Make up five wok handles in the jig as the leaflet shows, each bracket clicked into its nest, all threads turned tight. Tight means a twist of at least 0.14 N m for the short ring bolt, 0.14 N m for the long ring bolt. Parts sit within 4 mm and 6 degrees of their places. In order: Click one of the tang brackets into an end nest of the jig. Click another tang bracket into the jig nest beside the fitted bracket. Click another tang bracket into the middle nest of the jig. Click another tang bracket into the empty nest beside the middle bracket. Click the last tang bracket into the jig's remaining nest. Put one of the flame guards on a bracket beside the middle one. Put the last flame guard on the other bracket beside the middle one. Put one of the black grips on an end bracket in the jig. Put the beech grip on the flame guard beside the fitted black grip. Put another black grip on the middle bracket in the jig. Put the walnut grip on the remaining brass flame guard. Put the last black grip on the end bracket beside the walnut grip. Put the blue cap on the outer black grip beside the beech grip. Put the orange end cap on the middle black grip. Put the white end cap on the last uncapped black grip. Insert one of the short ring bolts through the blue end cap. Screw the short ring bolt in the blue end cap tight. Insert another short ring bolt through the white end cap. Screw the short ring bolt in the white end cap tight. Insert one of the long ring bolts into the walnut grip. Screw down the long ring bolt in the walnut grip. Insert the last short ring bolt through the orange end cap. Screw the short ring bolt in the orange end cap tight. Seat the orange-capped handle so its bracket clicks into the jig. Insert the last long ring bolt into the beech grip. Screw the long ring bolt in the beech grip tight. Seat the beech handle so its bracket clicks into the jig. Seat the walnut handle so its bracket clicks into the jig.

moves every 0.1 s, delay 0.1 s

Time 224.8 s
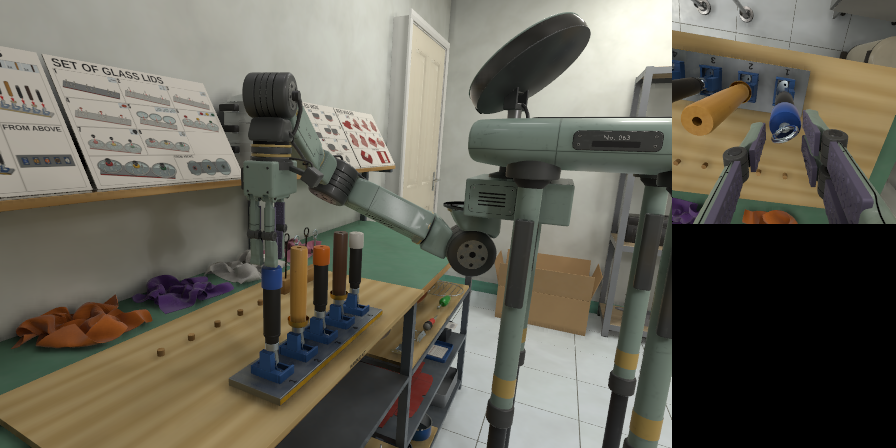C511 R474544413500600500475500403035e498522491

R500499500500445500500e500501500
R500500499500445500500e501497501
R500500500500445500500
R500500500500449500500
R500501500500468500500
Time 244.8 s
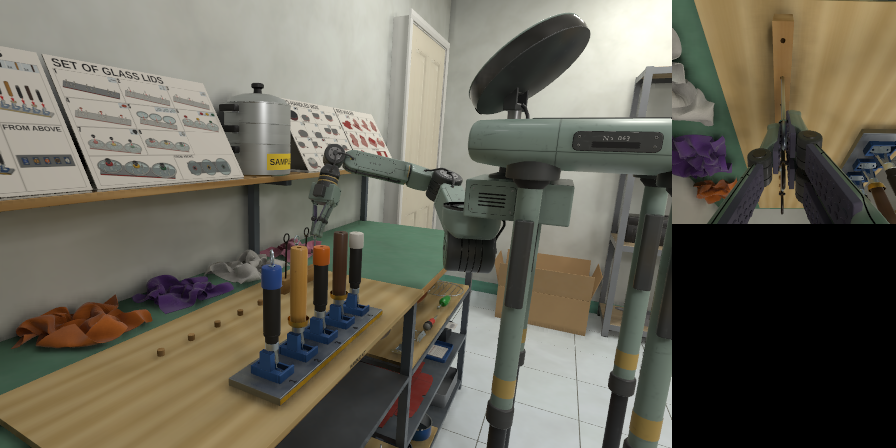C511 R486566556480591463588500453004e586531573

hold
R500497500
R500485500
R500472500
R501462499500499500500
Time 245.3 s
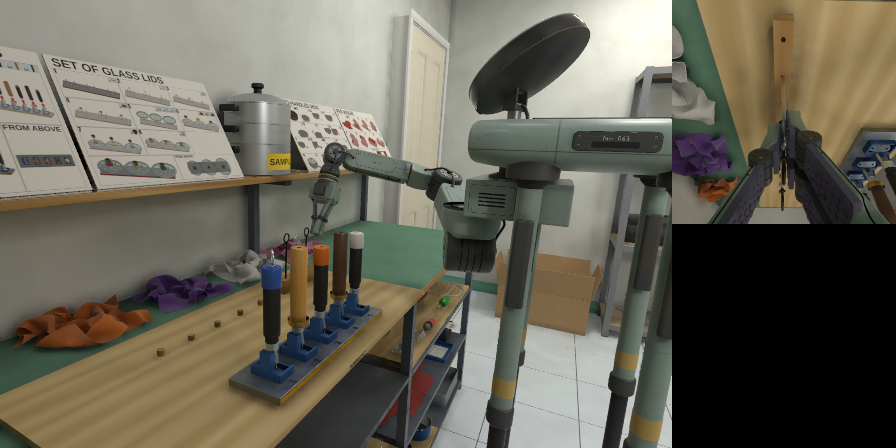C511 R486564556480591463588500453003e585530573

R502457496
R506458484500496500500
R510462471500492500500
R514469461500488499500e496489495
R517474456499487499500e490501501
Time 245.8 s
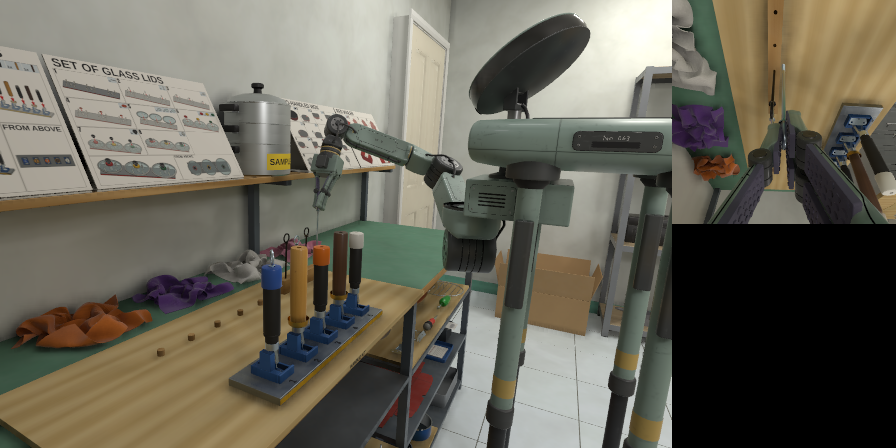C511 R488542550482591462591500459003e583520569

R517476454499486499500e489502501
R518476453499486499500e490494497
R518476453499486499500
R518475453499486499500
R517475453499486500500e481493494
